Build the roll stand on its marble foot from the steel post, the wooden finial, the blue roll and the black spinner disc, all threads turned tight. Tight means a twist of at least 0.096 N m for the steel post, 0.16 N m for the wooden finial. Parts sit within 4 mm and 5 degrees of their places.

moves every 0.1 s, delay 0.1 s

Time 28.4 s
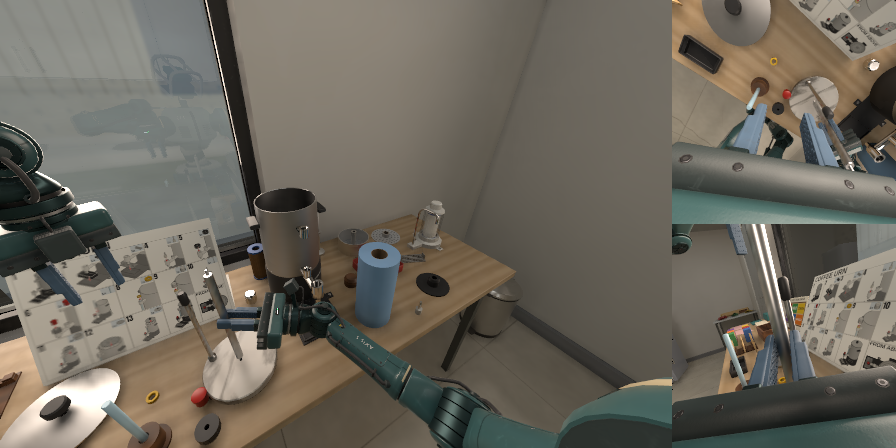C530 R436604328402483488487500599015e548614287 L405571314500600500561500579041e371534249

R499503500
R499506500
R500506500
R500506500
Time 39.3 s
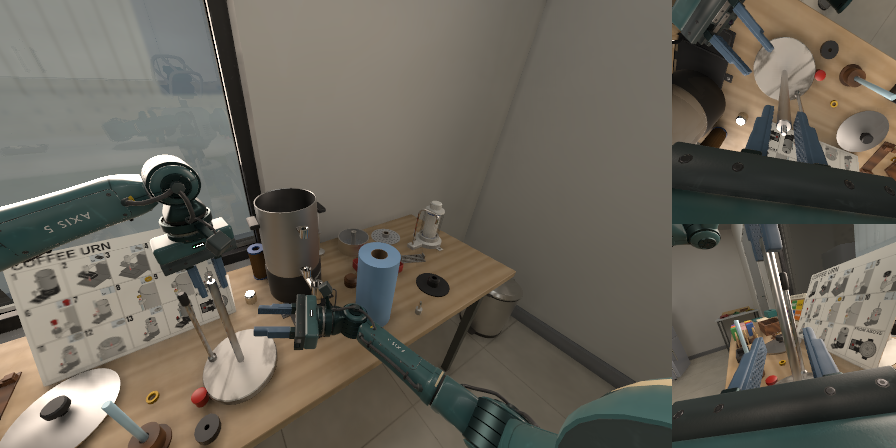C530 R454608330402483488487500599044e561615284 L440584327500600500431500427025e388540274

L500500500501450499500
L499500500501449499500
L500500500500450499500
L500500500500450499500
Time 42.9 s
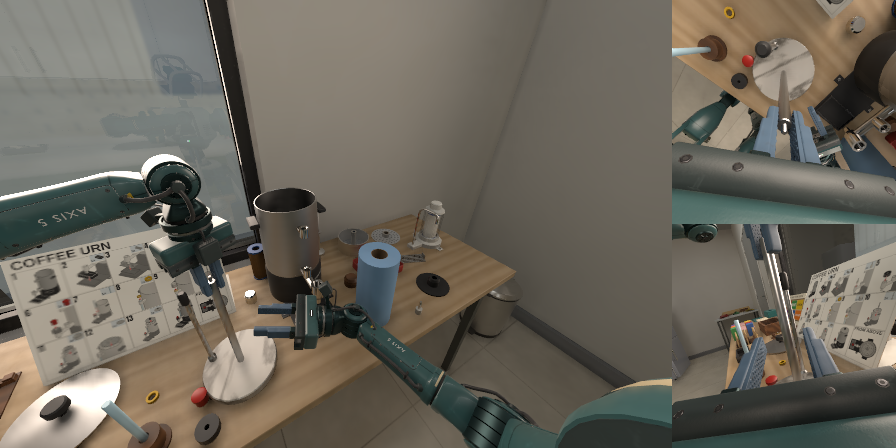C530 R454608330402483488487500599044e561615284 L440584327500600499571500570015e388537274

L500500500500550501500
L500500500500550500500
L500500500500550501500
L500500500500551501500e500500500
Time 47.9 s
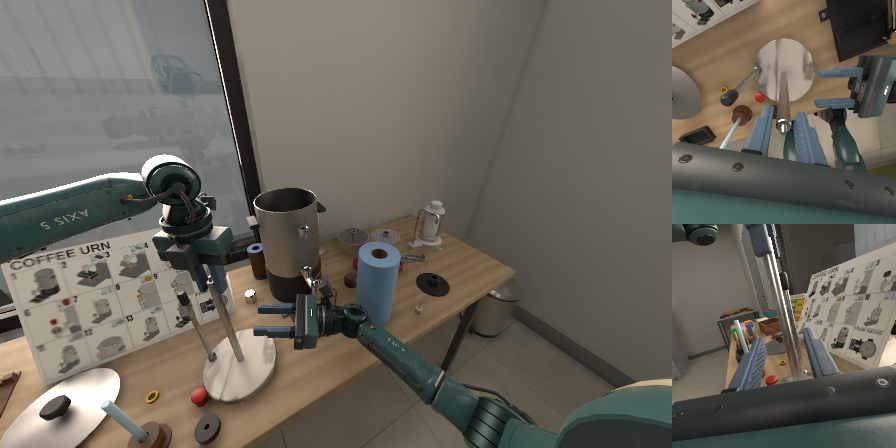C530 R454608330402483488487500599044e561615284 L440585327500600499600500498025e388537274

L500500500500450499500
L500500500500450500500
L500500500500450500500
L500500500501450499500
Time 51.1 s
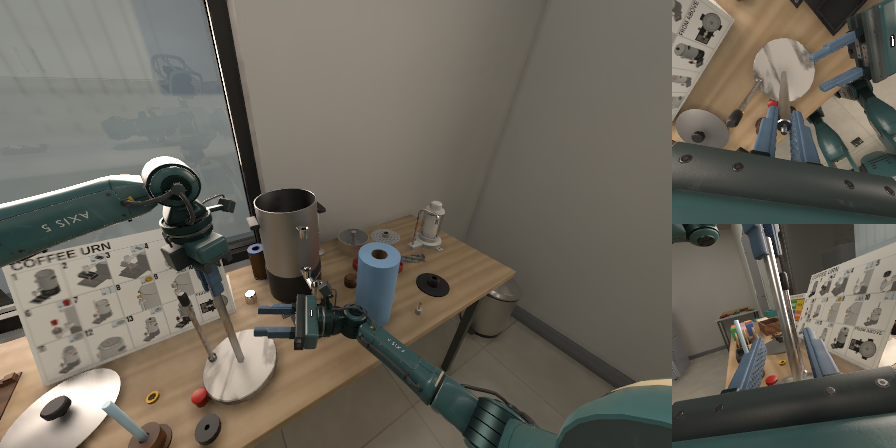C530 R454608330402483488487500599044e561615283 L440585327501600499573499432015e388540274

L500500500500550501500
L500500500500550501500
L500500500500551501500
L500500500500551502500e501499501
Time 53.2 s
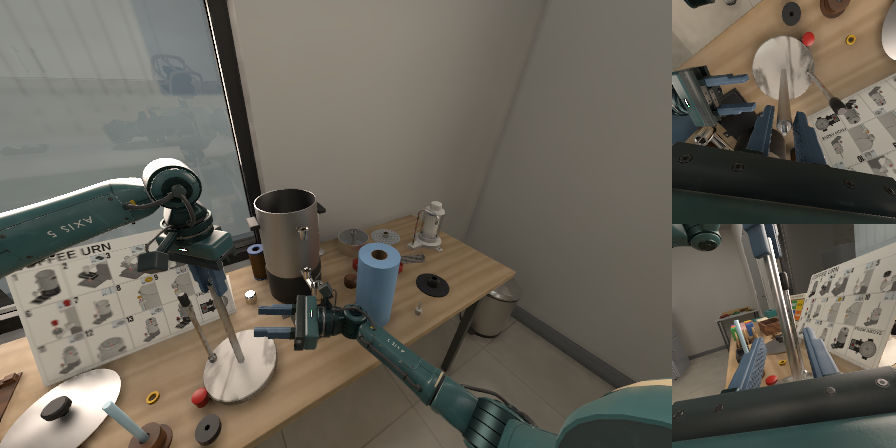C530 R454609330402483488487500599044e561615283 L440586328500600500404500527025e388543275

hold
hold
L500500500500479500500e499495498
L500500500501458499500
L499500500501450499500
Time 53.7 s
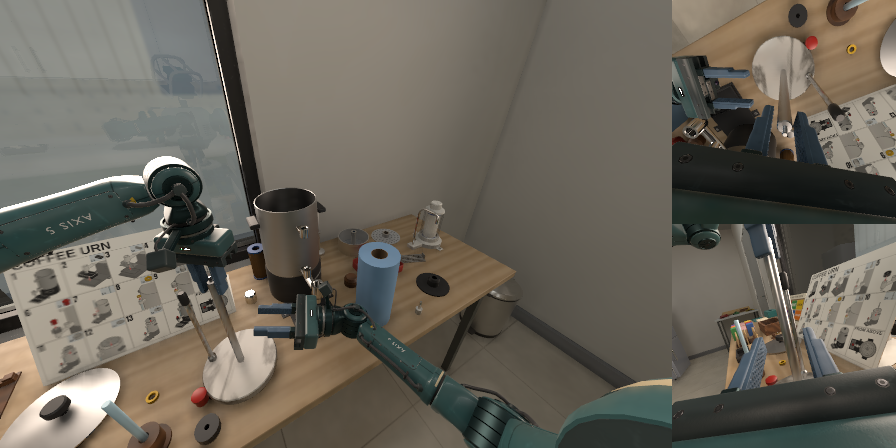C530 R454608330402483488487500599044e561614284 L440584328499600500400499505025e388540274

L500499500500450499500
L500500500500450499500
L500500500500449499500
L500500500500449499500
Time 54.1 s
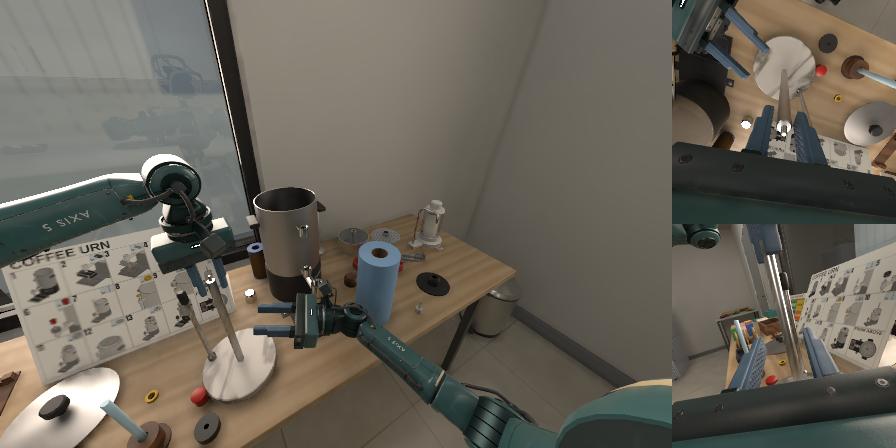C530 R454607330402483488487500599044e561615284 L440584327500600500431500427025e388540274

L500500500500450500500
L500500500500450500500
L500500500501450499500
L500500500501450499500
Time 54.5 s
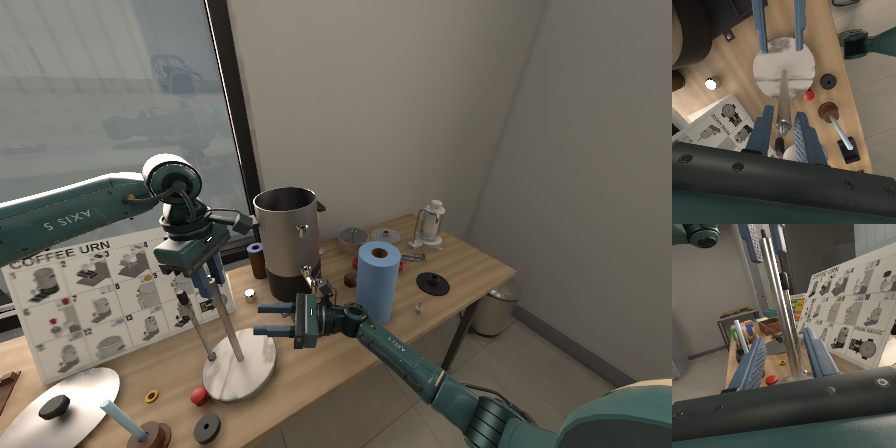C530 R454607330402483488487500599044e561615284 L440584327500600499491499400025e388539274

L500500500500450499500
L500500500500450499500e500496500
L500500500500450500500
L500500500500450500500
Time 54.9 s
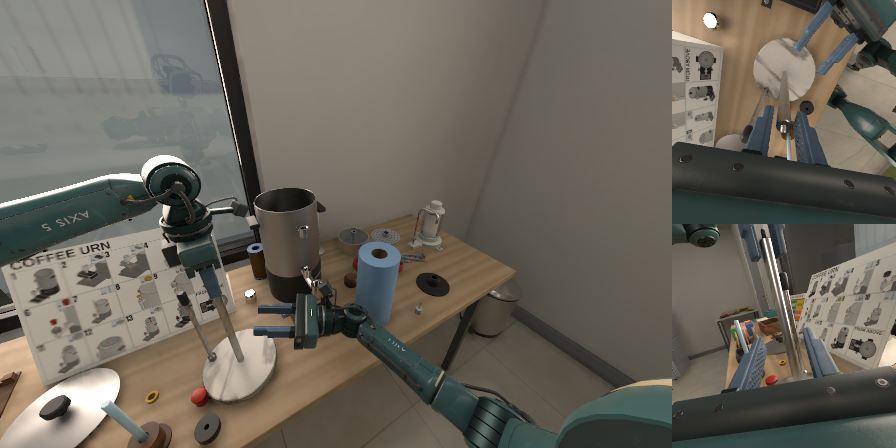C530 R454608330402483488487500599044e561615284 L440585327500600499563499422025e388539274

L500501500500450500500
L500500500501449499500
L500500500501450499500
L500500500500450499500e500494499
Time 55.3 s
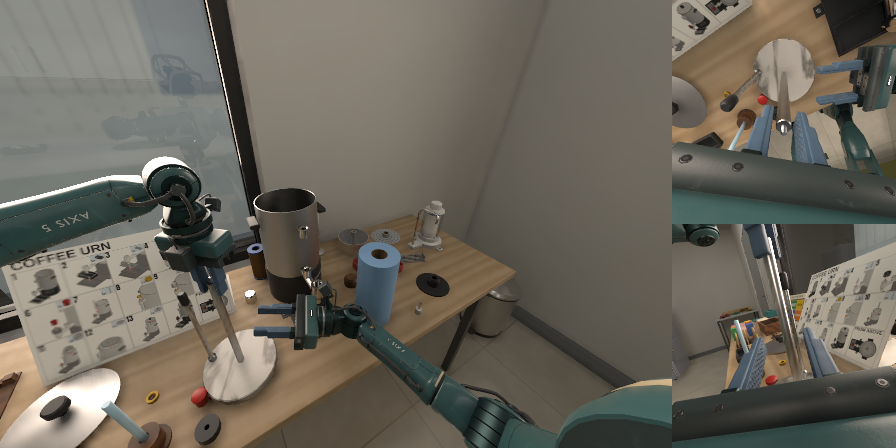C530 R454608330402483488487500599044e561615284 L440585327500600500600500497025e388539274

L500500500500450499500
L500499500500451500500
L500500500500450500500
L500500500500450499500
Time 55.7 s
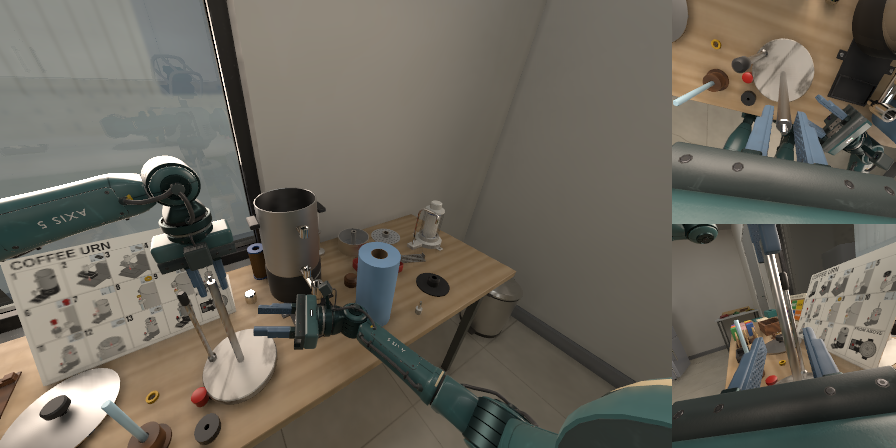C530 R454608330402483488487500599044e561615284 L440585327500600500580500560025e388537274

L500500500500450499500
L500500500500449499500
L500500500500450500500
L500500500500450500500
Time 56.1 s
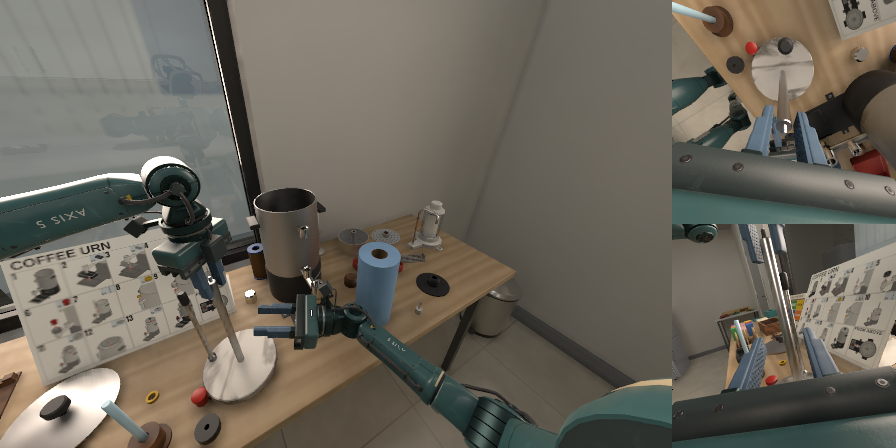C530 R454608330402483488487500599044e561615284 L440585327501600500516500599025e388536273

L500500500500454499500
L500500500500471499500
L500500500500490500500
hold
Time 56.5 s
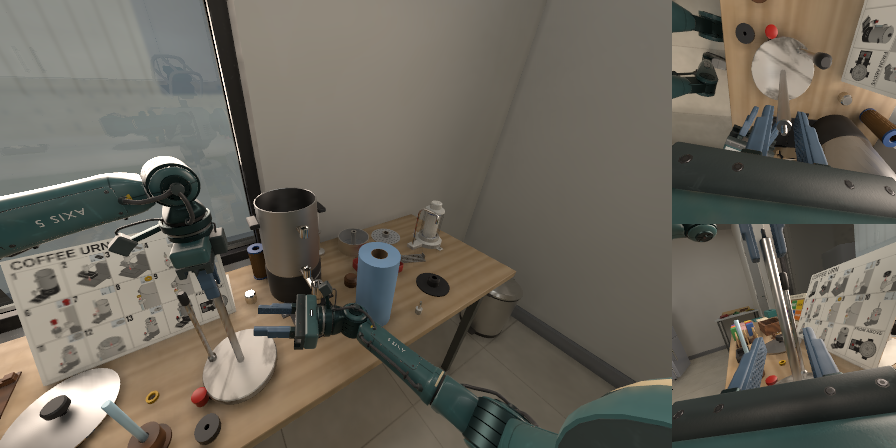C530 R454608330402483488487500599044e561615284 L440585328500600500463500593025e388535273

L500500500500500500483
hold
hold
hold
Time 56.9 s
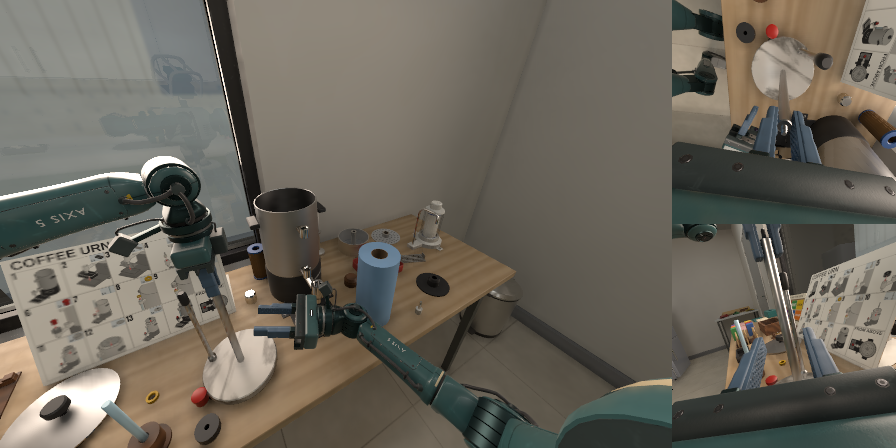C530 R454608330402483488487500599044e561615284 L440585327500600500462500593015e388535273

L500500500500504500500
L500500500500522500500e500499500
L500500500500540501500
L500500500500548501500
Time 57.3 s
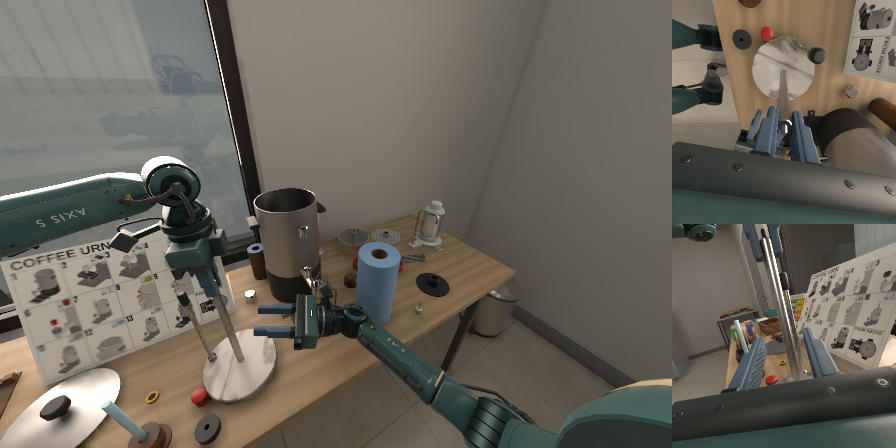C530 R454608330402483488487500599044e561615284 L440585327501600500484501599015e388536273

L500500500500551501500
L500500500501550501500
L500500500501550501500
L500500500501550501500
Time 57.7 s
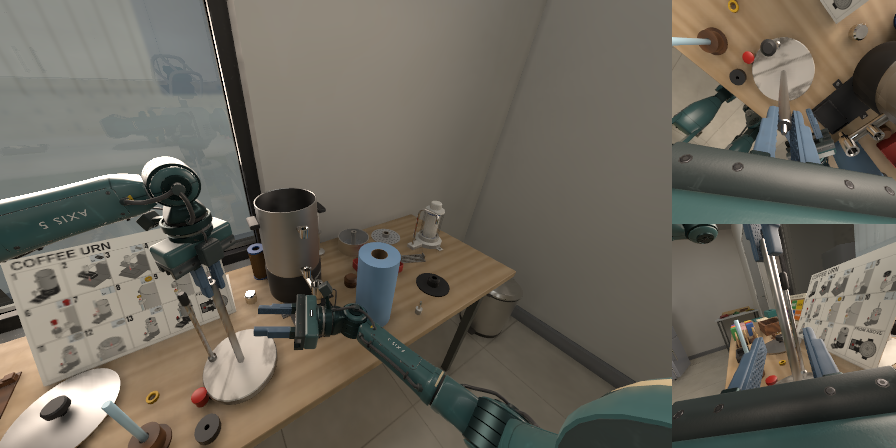C530 R454608330402483488487500599044e561615283 L440585327501600499557500582015e388537274

L500500500500550501500
L500500500500550501500
L500501500500550501500e500500500
L500501500500550501500
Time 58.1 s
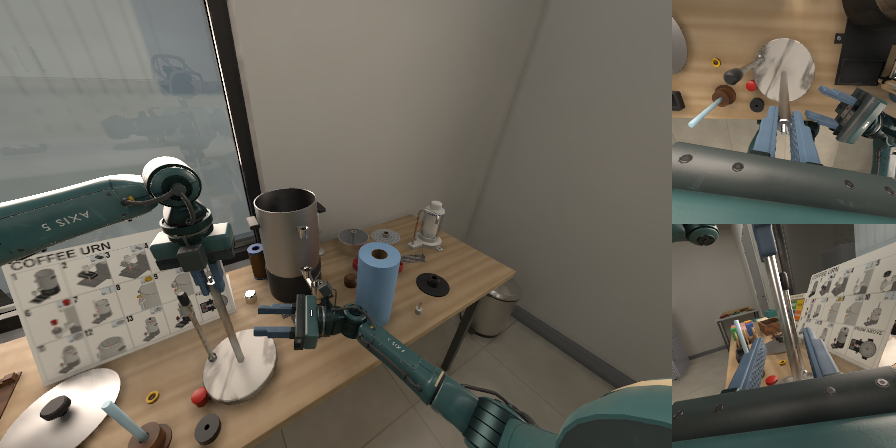C530 R454608330402483488487500599044e561615284 L440585327500600499598500520015e388538274

L500501500500550501500
L500501500500551501500
L500501500500550501500
L500501500500551501500
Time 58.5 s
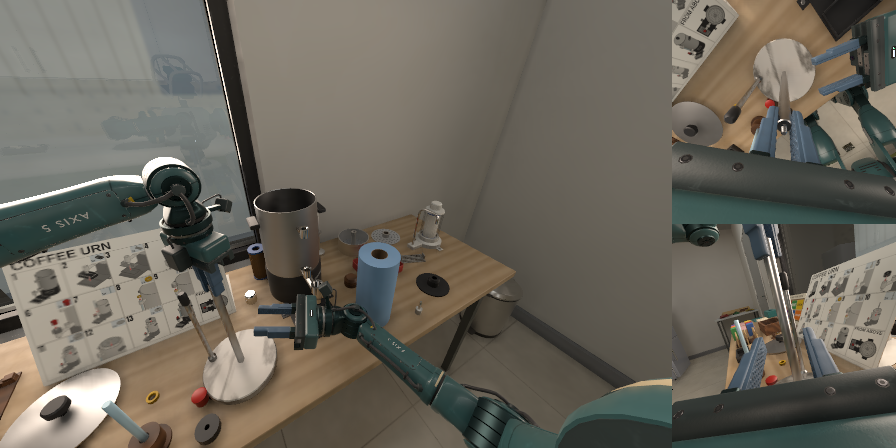C530 R454608330402483488487500599044e561615284 L440585327500600500579500438015e388539274

L500501500500550501500
L500501500500550502500
L500501500500551502500
L500501500500551501500
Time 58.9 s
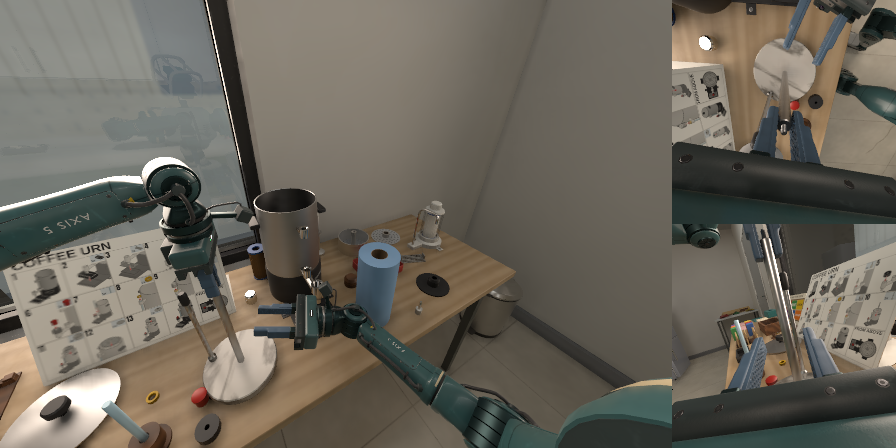C530 R454608330402483488487500599044e561615284 L440585327500600500523500403015e388540274

L500501500500550501500e500499500
L500501500500550501500
L500501500500549501500
L500501500500550501500
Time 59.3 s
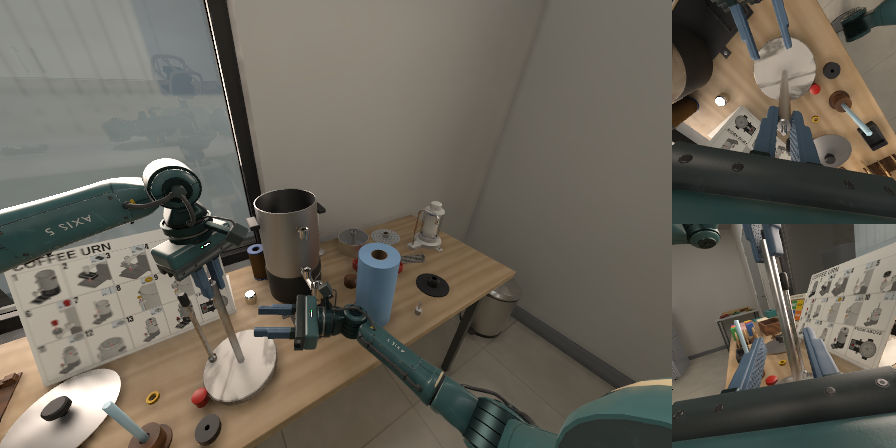C530 R454609330402483488487500599044e561615283 L440586327500600500442500419015e388541274

L500501500500551501500
L500501500500551501500
L500501500500551501500
L500501500500551501500
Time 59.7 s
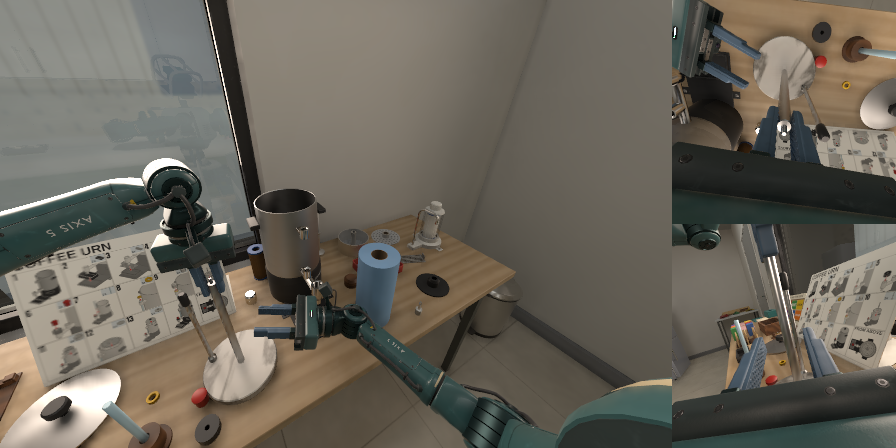C530 R454609330402483488487500599044e561615283 L440586328500600500404500473015e388542274

L500501500500546501500
L500501500500528501500
L500501500500511501500
hold
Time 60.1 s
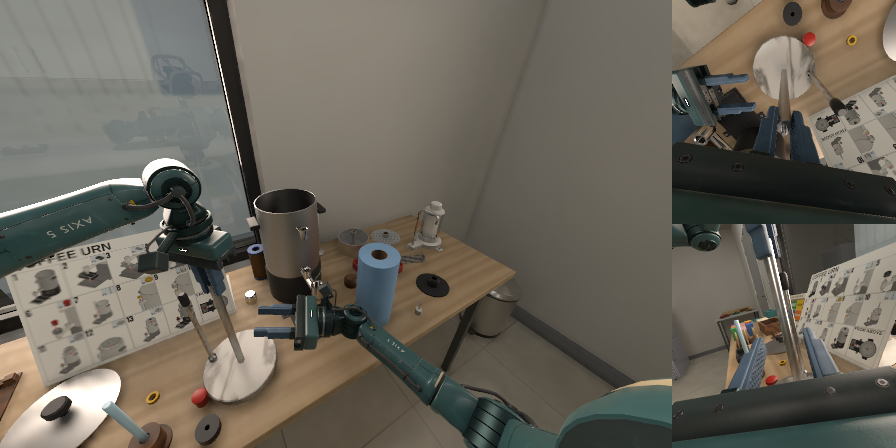C530 R454609330402483488487500599044e561615283 L440586328500600500404500527015e388543274

hold
L500501500500500500510
hold
hold
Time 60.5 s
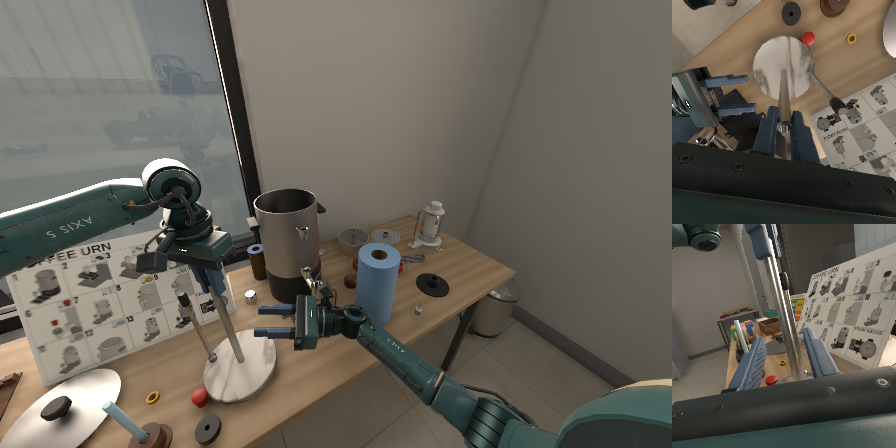C530 R454609330402483488487500599044e561615283 L440586328501600500404501528025e388543274

hold
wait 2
L500499500500478500500
L500500500500457500500e500494499
L500500500500450500500
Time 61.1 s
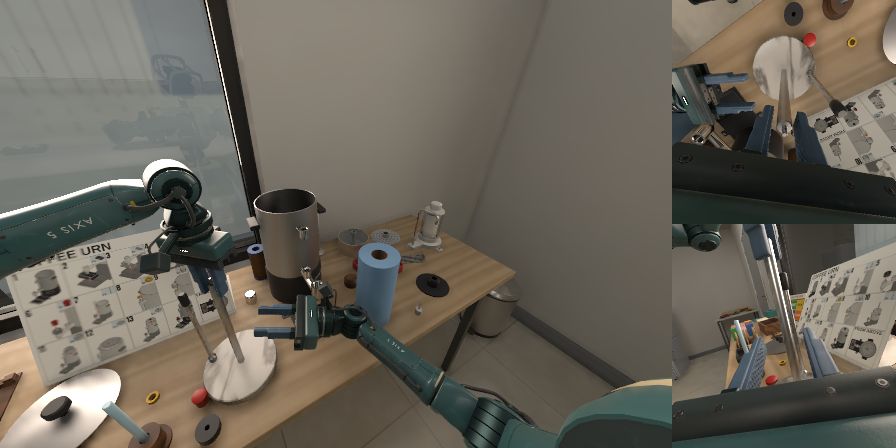C530 R454609330402483488487500599044e561615283 L440586328500600500401500515025e388543274

L499499500501449499500
L500499500501450499500
L500500500500450499500
L500500500500450499500
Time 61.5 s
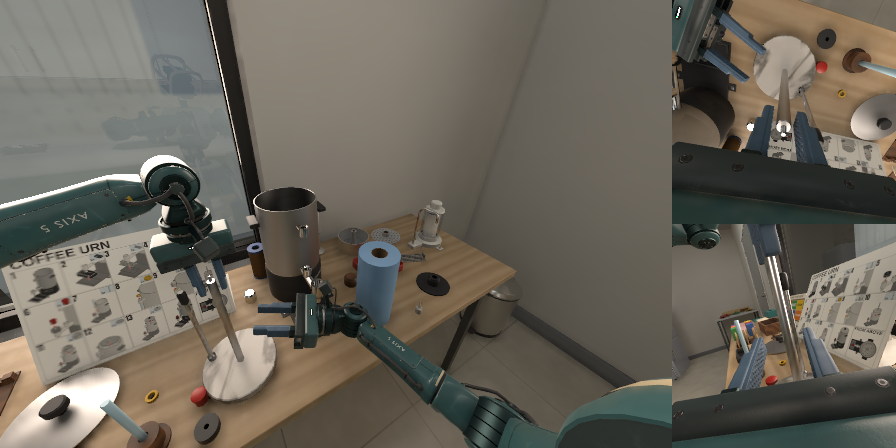C530 R454607330402483488487500599044e561615284 L440585327500600500418500442025e388540274

L500500500500450499500
L500500500500449500500
L500500500500450500500
L500500500501450499500
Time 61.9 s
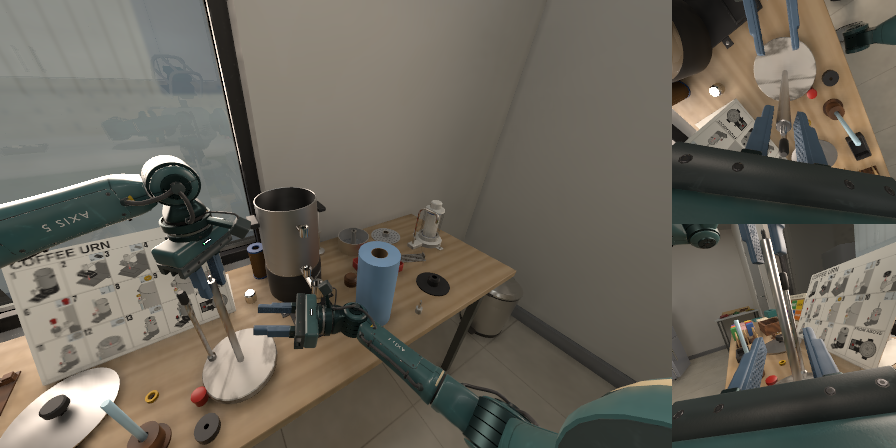C530 R454607330402483488487500599044e561615284 L440585327499600500491500400025e388539274

L500500500501450499500
L500500500500450499500
L500501500500449499500
L500501500500449500500e500496500
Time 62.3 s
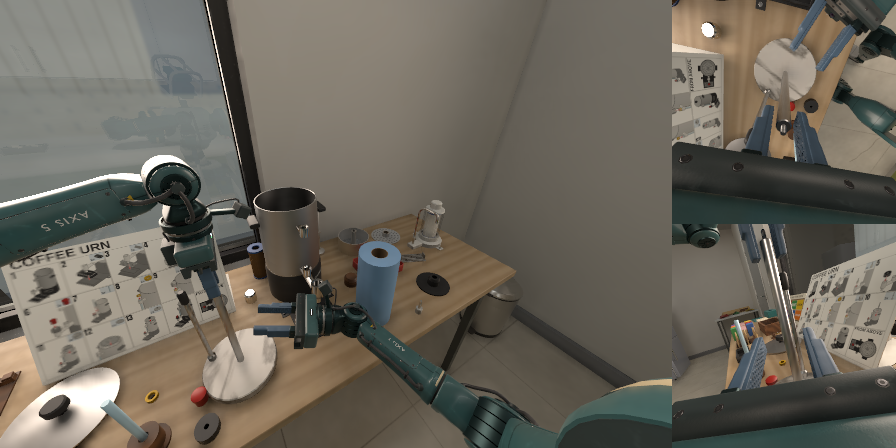C530 R454607330402483488487500599044e561615284 L440585327500600500555500416025e388539274

L500500500500450500500
L500499500500450499500
L500500500500450499500
L500500500501450499500
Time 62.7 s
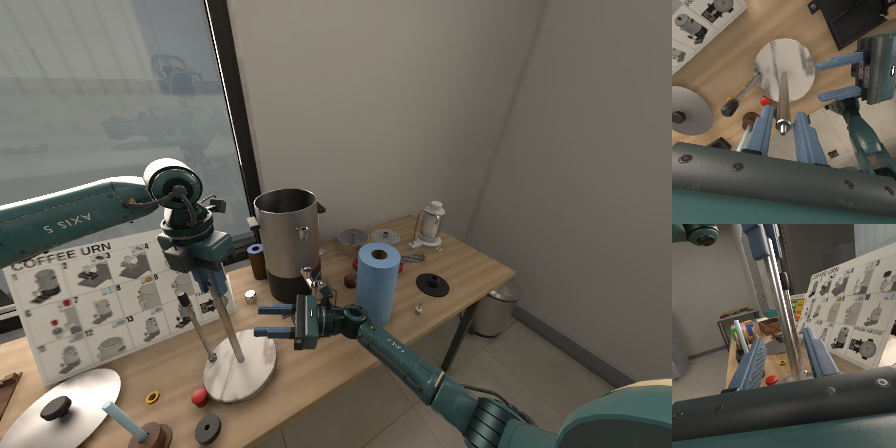C530 R454609330402483488487500599044e561615283 L440586327500600499599500488025e388539274

L500500500501450499500e500495499
L500500500500450499500
L500500500500449499500
L500500500500450500500
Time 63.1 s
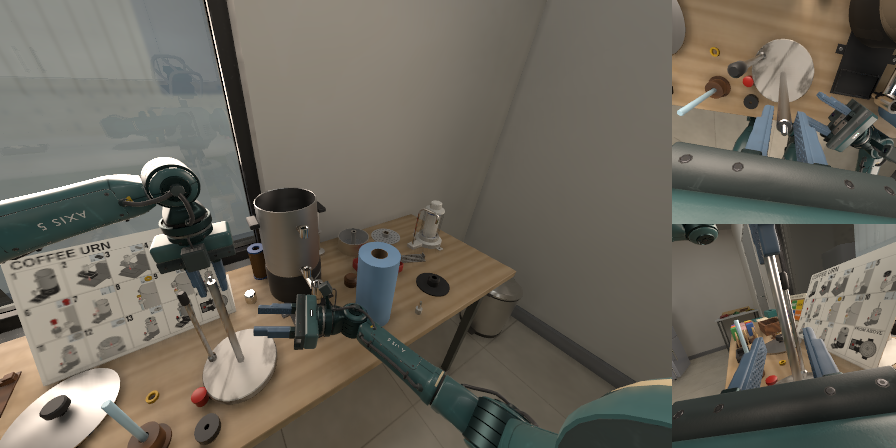C530 R454608330402483488487500599044e561615284 L440585327501600500585499552025e387537273

L500500500500450500500
L500500500500449499500
L500500500500449499500
L500500500500450499500
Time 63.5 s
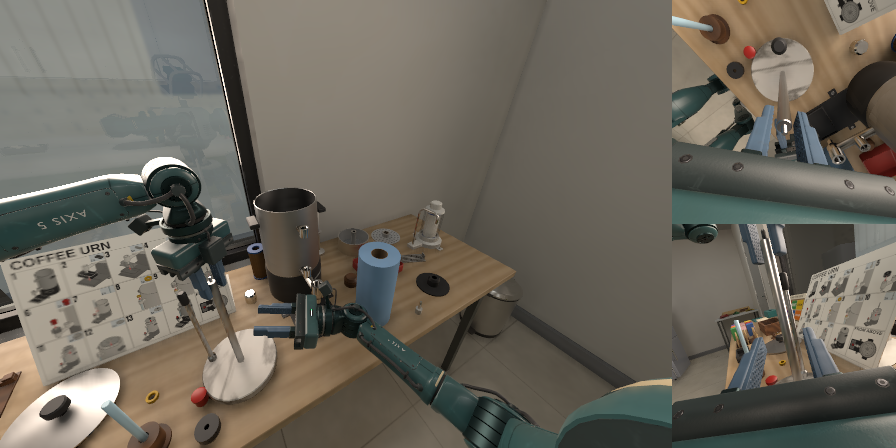C530 R454608330402483488487500599044e561615284 L440585327500600500515500599025e388536273

L500500500500454499500e500494499
L500500500500471500500
L500500500500490500500
hold
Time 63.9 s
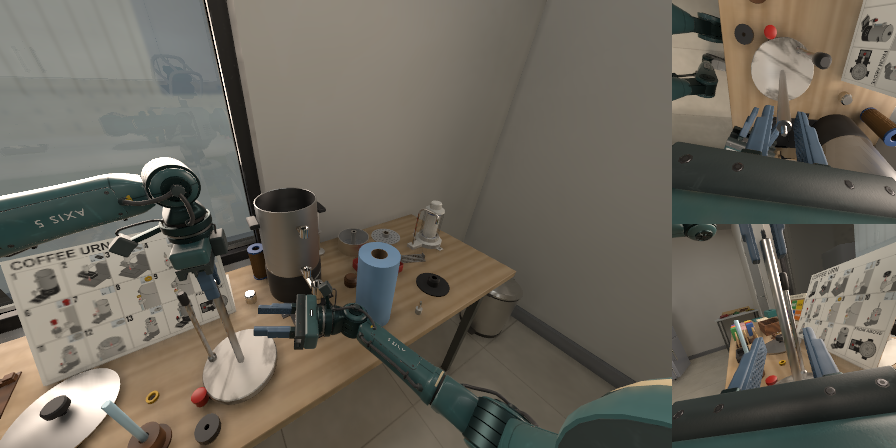C530 R454608330402483488487500599044e561615284 L440585327500600500463500593025e388535273

L500500500500500500483
hold
hold
hold
